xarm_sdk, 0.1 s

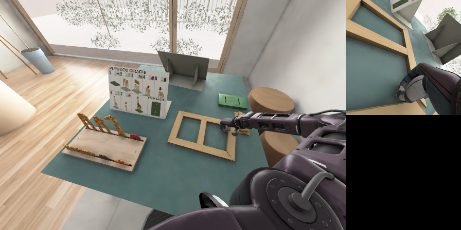R 361 -484 818, -8 -12 -99, 98 16 -10, 6, tips 13 27 105, 13 54 106, 5 37 59, -8 35 52, -18 33 47. Base. Head -24 48. Camera 122 -36 1410, 61 -27 -74, -41 -91 0
arm.set_servo_cartesian([360.9, -483.9, 818.0, -174.3, 6.3, 99.8])
arm.set_gripper_position(59)
arm.move_thumb(12.6, 26.9, 105.2)
arm.move_index(13.3, 53.5, 105.8)
arm.move_middle(5.2, 36.6, 58.7)
arm.move_ring(-8.2, 34.6, 51.9)
arm.move_little(-17.9, 33.0, 47.3)
base.move(0.0, 0.0, 0.0)
head.move(-24.1, 48.1)

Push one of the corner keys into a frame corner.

arm.set_servo_cartesian([378.4, -472.9, 817.0, -181.2, 15.9, 94.8])
arm.set_gripper_position(0)
arm.move_thumb(13.5, 32.2, 104.0)
arm.move_index(13.8, 48.3, 104.6)
arm.move_middle(5.1, 36.4, 59.2)
arm.move_ring(-8.3, 34.7, 51.7)
arm.move_little(-17.2, 33.0, 48.1)
base.move(-0.1, -0.1, 0.0)
head.move(-23.9, 48.1)
